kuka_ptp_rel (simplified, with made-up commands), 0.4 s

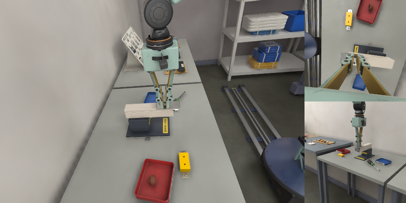R joints -9 52 86 -1 43 -80, 908 143 155, 0 -1 -100, 100 0 0, 11. Torso joints 216. Camera 882 706 570, 11 -80 -58, -99 -6 -11

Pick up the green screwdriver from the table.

PTP_REL {A1 0.09, A2 -0.54, A3 0.10, A4 0.00, A5 0.41, A6 0.15}
GRIP(18.6)
